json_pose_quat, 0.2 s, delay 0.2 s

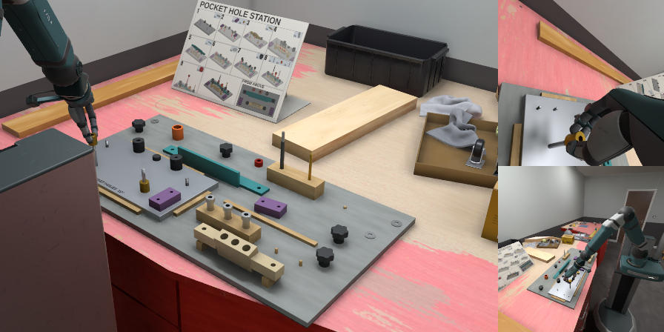R 367 -456 114, -14 -8 -99, 72 -70 -4, 11, tips 15 35 124, 24 59 125, 6 64 125. Base. Camera -740 291 779, 55 -67 -50, -77 -64 1
{"arm": {"position": [0.367, -0.456, 0.114], "rotation": [0.012, 0.918, 0.389, -0.080], "gripper": 0.011, "thumb": [0.015, 0.035, 0.124], "index": [0.024, 0.059, 0.125], "middle": [0.006, 0.064, 0.125]}, "base": [0.000, 0.000, 0.000]}

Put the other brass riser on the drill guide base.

{"arm": {"position": [0.367, -0.457, 0.108], "rotation": [0.016, 0.919, 0.386, -0.078], "gripper": 0.000, "thumb": [0.017, 0.052, 0.118], "index": [0.023, 0.051, 0.122], "middle": [0.006, 0.054, 0.121]}}
